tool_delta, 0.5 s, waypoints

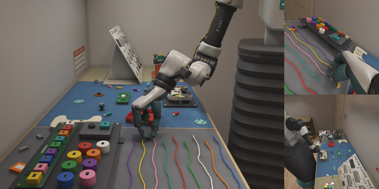R 17 348 703, 6 97 -25, -96 -2 -29, 3, tips 14 33 125, 16 58 126, 7 44 70, -10 41 62, -22 40 56. Base. Camera 372, 0 31 95, 100 0 0

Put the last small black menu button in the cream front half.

R496500504502538501497t500505499i501496499m500500501r500499500l500500500 B500500500
